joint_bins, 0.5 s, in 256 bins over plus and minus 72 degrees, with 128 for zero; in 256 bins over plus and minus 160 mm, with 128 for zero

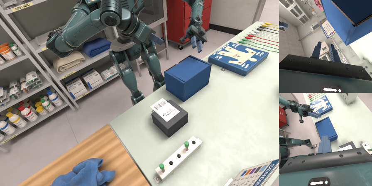R joints 76 49 -59 92 -70 76 -37, 517 -147 1142, 11 69 -72, 98 -20 -4, 0. L joints 36 51 -62 111 -8 -7 109, 514 79 1003, 68 -72 -14, 44 55 -71, 28. Torso joints 457. Base. Camera 943 -471 1414, -66 29 -70, 56 80 -20

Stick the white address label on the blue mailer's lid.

133 131 131 124 129 132 126 0 153 104 111 134 165 74 154 65 128 128 128 128
